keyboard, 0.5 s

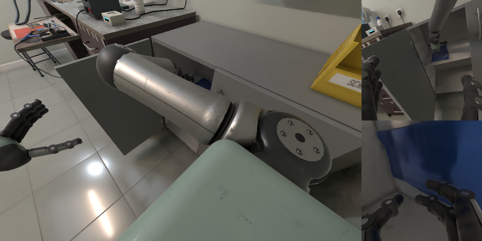R 56 512 708, 36 71 60, -54 68 -49, 18, tips 0 -39 145, 23 15 147, 0 -4 141, -23 15 147. L -365 306 230, 55 8 83, 73 43 -53, 126, tips 0 76 145, 23 -74 147, 0 -74 147, -23 -74 147. Camera 1033, 0 78 63, 100 0 0

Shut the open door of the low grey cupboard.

R> a77 r1 s64 k13 q1 j12 x1
